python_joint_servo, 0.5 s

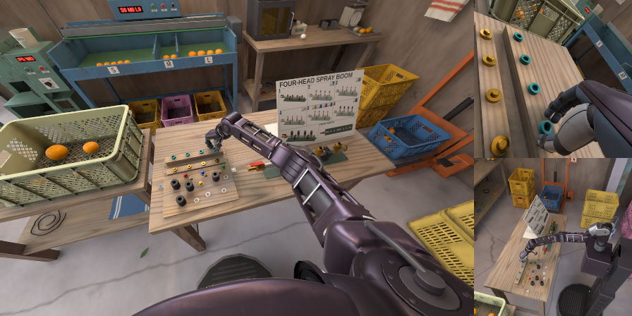R joints 58 15 -60 67 57 -57 -6, 604 13 39, 0 0 -100, 69 72 0, 23, tips 12 20 105, 20 56 106, 5 56 105, -8 34 56, -18 33 50. Torso joints 661. Base. Head -9 52. Camera 124 -14 567, 61 -10 -79, -16 -99 0
arm.servo_j([1.005, 0.270, -1.040, 1.164, 0.996, -1.002, -0.102])
arm.gripper.move(0.023)
arm.move_thumb(0.012, 0.020, 0.105)
arm.move_index(0.020, 0.056, 0.106)
arm.move_middle(0.005, 0.056, 0.105)
arm.move_ring(-0.008, 0.034, 0.056)
arm.move_little(-0.018, 0.033, 0.050)
torso.move(0.661)
base.move(0.000, 0.000, 0.000)
head.move(-0.160, 0.909)

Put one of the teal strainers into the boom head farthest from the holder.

arm.servo_j([1.002, 0.268, -1.040, 1.156, 1.004, -0.996, -0.119])
arm.gripper.move(0.000)
arm.move_thumb(0.012, 0.029, 0.105)
arm.move_index(0.020, 0.044, 0.105)
arm.move_middle(0.005, 0.046, 0.105)
arm.move_little(-0.017, 0.033, 0.050)
